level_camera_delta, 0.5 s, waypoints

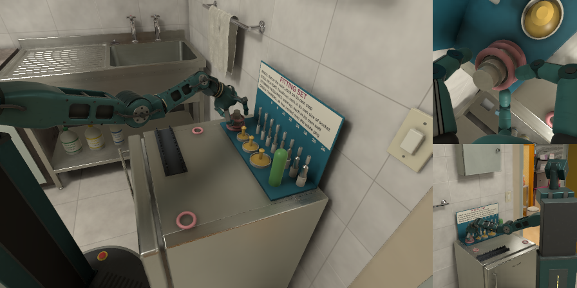R 81 534 864, 34 93 15, -86 37 -36, 58, tips 0 -61 154, 21 12 135, -23 14 136. Base. Camera 588, 1 61 79, 100 -2 0

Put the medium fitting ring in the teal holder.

R496482498500500500502t500494498i499499499m501499499 B500500500
